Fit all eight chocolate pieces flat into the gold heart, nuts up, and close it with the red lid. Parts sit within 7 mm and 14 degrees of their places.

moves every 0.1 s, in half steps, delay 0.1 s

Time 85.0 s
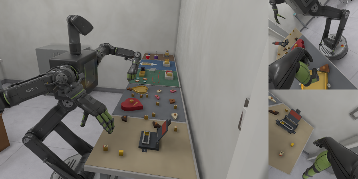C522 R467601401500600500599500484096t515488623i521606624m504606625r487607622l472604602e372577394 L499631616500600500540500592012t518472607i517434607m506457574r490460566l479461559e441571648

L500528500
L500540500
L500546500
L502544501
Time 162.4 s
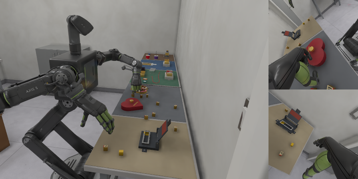C522 R467601401500600500599500483096t515488623i521606624m504606625r487607622l472604602e372577393 L504636562500600500513500599024t517480606i517425607m506456574r490459566l478461560e463583641

L489500419498558499500
L492500434498546499500
L493498454500532500500
L494498475500518500500
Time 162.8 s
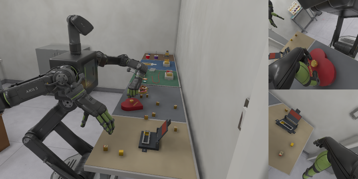C522 R467601401500600500599500484096t515488623i521606624m504606625r487607622l472604602e372577394 L502636544500600500554500584024t517480606i517425607m506456574r490459566l478461560e483591627

L498500490500508500500
hold
hold
hold
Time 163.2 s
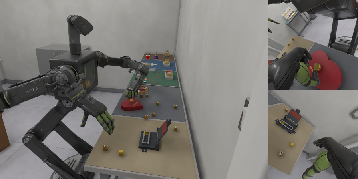C522 R467601401500600500599500484096t515488623i521606624m504606625r487607622l472604602e372577393 L502636540500600500561500579024t517480606i517425607m506456574r490459566l478461560e487593623

hold
hold
L500500500
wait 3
L502510501
L499520502
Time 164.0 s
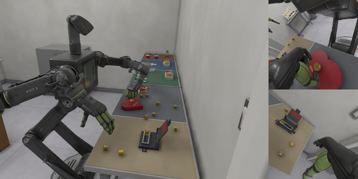C522 R467601401500600500599500483096t515488623i521606624m504606625r487607622l472604602e372577394 L502637540500600500561500579024t517480606i517425607m506456574r490459566l478461560e487593623

L499526502
L501524503
L502518501
L500514500
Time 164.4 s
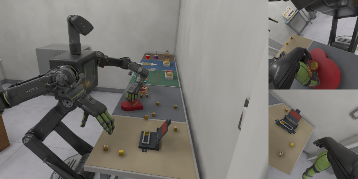C522 R467601401500600500599500484096t515488623i521606624m504606625r487607622l472604602e372577394 L502642540500600500561500579024t517480606i517425607m506456574r490459566l478461560e486595623

hold
hold
hold
L501500503t500496500i500505500
hold
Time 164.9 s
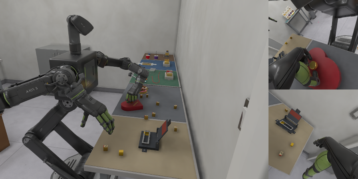C522 R467601401500600500599500484096t515488623i521606624m504606625r487607622l472604602e372577394 L502643540500600500561500579024t517480606i517426607m506456574r490459566l478461560e486595623

Li500504500
L500500500t500497500i500504500
Li500504500
Lt501498500i501504500
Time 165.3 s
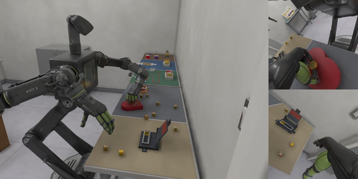C522 R467601401500600500599500484096t515488623i521606624m504606625r487607622l472604602e372577394 L502644540500600500561500579016t517475606i517432607m506456574r490459566l478461560e486596623

Lt501497500i501504500
Li500504500
Lt500499499i500501499
Lt500495498i501505498m500500498r500500498l501499498
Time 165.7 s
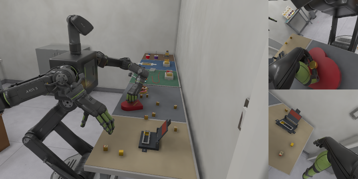C522 R467601401500600500599500484096t515488623i521606624m504606625r487607622l472604602e372577394 L502644540500600500561500579013t517473607i518435608m506456574r490459566l478461560e486596623

L499498502t501490496i502510495m500500497r500500497
L499490502t501489496i502511495m500500497r500500497l501500497
L501480503500498500500t501488496i502512495m500500497r500500497l501500497
L509462509500492500500i502512495m500500497r500500497
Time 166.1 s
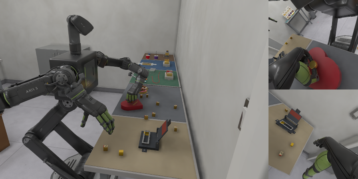C522 R467601401500600500599500484096t515488623i521606624m504606625r487607622l472604602e372577394 L502642540500600500561500579011t518472606i518436607m506456571r490460563l479461557e486595623

L516450517500482500500m500500497r500500497l500500498e490470520
L526454528499468502500m500500497r500500497l500500498
L536468540499454502500
L546484552500442500500m500500497r500499497l500499498
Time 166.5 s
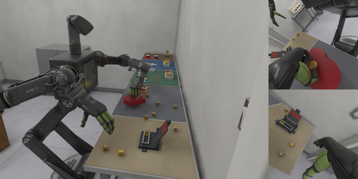C522 R467601401500600500599500484096t515488623i521606624m504606625r487607622l472604602e372577394 L506633544500600500545500589010t517471606i518436608m506456567r490460559l479461554e484590627

L549494560500434500500
L546498560500430500500
L544500560500430500500i502513494m500499498r499499499l500499499
L541500558500430500500
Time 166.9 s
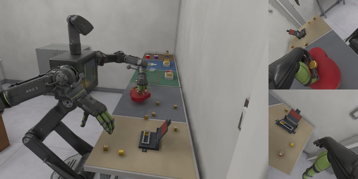C522 R467601401500600500599500484096t515488623i521606624m504606625r487607622l472604602e372577394 L516632557500600500496500600010t517471606i518436608m507456564r490459557l479460552e472585637

L538498559500428500500
L532498558500428500500r500499499l500499499
L528500556500430500500
L525500554500430500500
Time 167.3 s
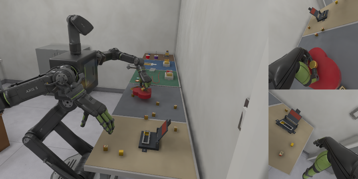C522 R467601401500600500599500483096t515488623i521606624m504606625r487607622l472604602e372577394 L524632570500600500445500584011t517471607i518436608m506455563r490458556l478458551e460580643

L522500555500428500500
L517500555500428500500
L513500555500428500500
L511498554502430501500
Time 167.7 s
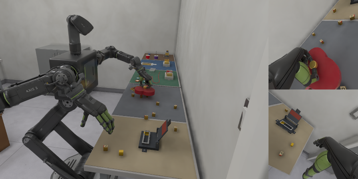C522 R467601401500600500599500483096t515488623i521606624m504606625r487607622l472604602e372577394 L528632582500600500410500544011t517471607i518436608m506455563r490457556l478458551e453576646

L508498553501430503500
L503500553499428502500
L499500553500426500500
L497500552500428500500
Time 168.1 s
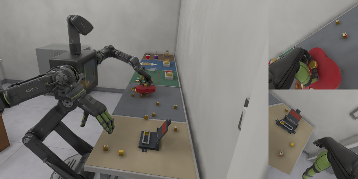C522 R467601401500600500599500484096t515488623i521606624m504606625r487607622l472604602e372577394 L529632594500600500400500491011t517471607i518436608m506455563r490457556l478458551e451575646

L492500552500428500500
L488500552501428503500
L482500549501428503500
L479502548499430502500
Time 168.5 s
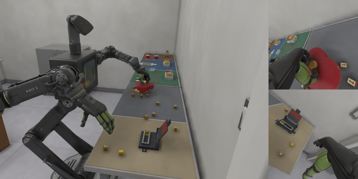C522 R467601401500600500599500484096t515488623i521606624m504606625r487607622l472604602e372577394 L526632606500600500419500441011t517471607i518436608m506455563r490457556l478458551e452576646

L477502547499432502500
L478504540501440503500
L480508532502452501500
L487510522502468501500
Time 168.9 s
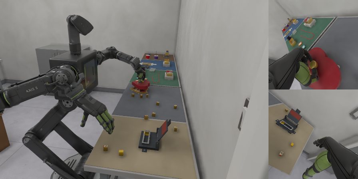C522 R467601401500600500599500484096t515488623i521606624m504606625r487607622l472604602e372577394 L521633615500600500455500411011t517471607i518436608m506455563r490457556l478458551e455578645

L491508513499480502500
hold
L500500500502498501500
hold
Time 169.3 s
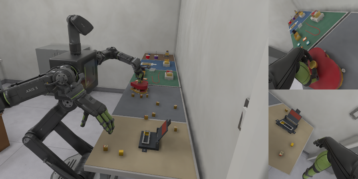C522 R467601401500600500599500484096t515488623i521606624m504606625r487607622l472604602e372577394 L520634618500600500467500406011t517471607i518436608m506455563r490457556l478458551e455578645

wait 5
L501500498
hold
hold
hold
L502506501
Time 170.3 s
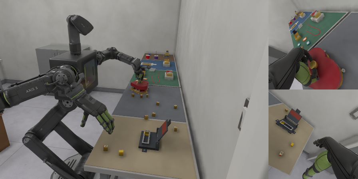C522 R467601401500600500599500484096t515488623i521606624m504606625r487607622l472604602e372577394 L520634617500600500467500406011t517471607i518436608m506455563r490457556l478458551e456579645

L501514503498502499500
L501518503
L500518500
L500516500
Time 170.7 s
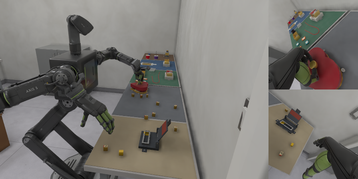C522 R467601401500600500599500484096t515488623i521606624m504606625r487607622l472604602e372577394 L520637618500600500466500406011t517471607i518436608m506455563r490457556l478458551e455579645

L500514500
L502512501
L503512499
L501512498
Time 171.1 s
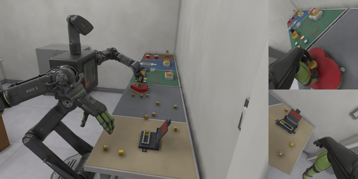C522 R467601401500600500599500484096t515488623i521606624m504606625r487607622l472604602e372577394 L520641618500600500466500406011t517471607i518436608m506455563r490457556l478458551e455579645

L500512500
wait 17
Lt500490496i502511495
L501498498t500496498i501505498
Lt500501500i500499500
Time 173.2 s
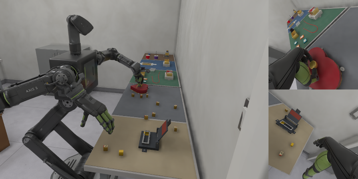C522 R467601401500600500599500484096t515488623i521606624m504606625r487607622l472604602e372577394 L520643618500600500466500406011t517472607i518436608m506455563r490457556l478458551e456580645

L503496499t500503500i500498500
L502488501t500505501i500496500
L502478501t499510501i499491499m500501504r500500503l500502503
L500462500t499507500m500501506r500501504l500501503
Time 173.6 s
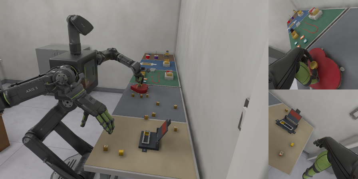C522 R467601401500600500599500484096t515488623i521606624m504606625r487607622l472604602e372577394 L520641618500600500466500406017t517476607i517432608m507455563r490457556l478458551e456580645

L500450500t499503499m500500506r500503504l501502506
L500442500m500500506r500502505l501500503
L502440501t500499499i500500501m500500505r500501505l500500503
L502448501m500501504r500499503l500500502
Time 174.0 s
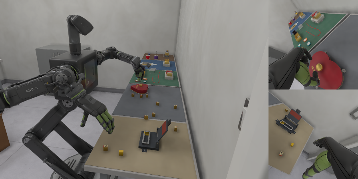C522 R467601401500600500599500483096t515488623i521606624m504606625r487607622l472604602e372577394 L520630618501600500466500406025t516481607i516425607m507456571r490460562l478460556e455578645

L502462501i500501500r500500502
L500476500r500500502
L503486499l500500501
hold
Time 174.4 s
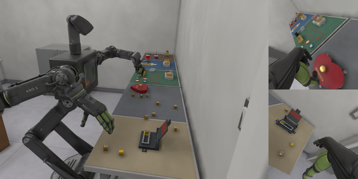C522 R467601401500600500599500484096t515488623i521606624m504606625r487607622l472604602e372577394 L520622618501600500467500406024t517481606i516426607m507457574r490460566l478460558e454577645

hold
L500500500l501501501
hold
hold
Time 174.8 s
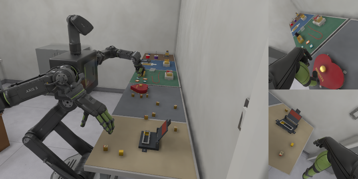C522 R467601401500600500599500484096t515488623i521606624m504606625r487607622l472604602e372577394 L520622618500600500466500406024t516481606i516426607m507457574r490460566l479461559e455577645

hold
hold
hold
hold
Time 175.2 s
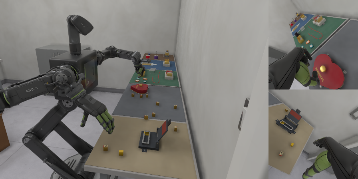C522 R467601401500600500599500484096t515488623i521606624m504606625r487607622l472604602e372577394 L520622618500600500466500406024t516481606i516426607m507457574r490460566l479461560e455577645

done
